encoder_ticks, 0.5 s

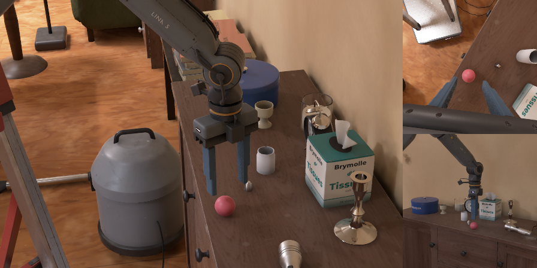R joints -26 37 96 0 47 48, 606 269 85, 1 0 -100, 37 93 0, 68. Torso joints 624. Camera 1292 -695 903, -53 68 -51, 80 60 -4
1755,2469,3141,2043,2578,2592,68,624

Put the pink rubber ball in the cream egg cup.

1757,2494,3157,2044,2537,2590,68,624
